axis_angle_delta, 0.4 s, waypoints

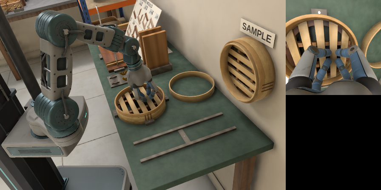R 445 176 51, 14 6 -99, 93 -35 11, 23, tips 0 -21 156, 21 0 156, 0 21 156, -21 0 155. Base. Camera 624 -701 720, -17 79 -59, 98 11 -15

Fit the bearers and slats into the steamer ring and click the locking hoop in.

position: 0.0 0.0 -0.6; rotation: -0.38 0.93 -0.01 5.3; gripper: 0.8; thumb: 0.0 1.1 -0.5; index: -1.8 0.0 -0.9; middle: 0.0 -1.8 -0.9; ring: 1.7 0.0 -0.9
base: 0.0 0.0 0.0
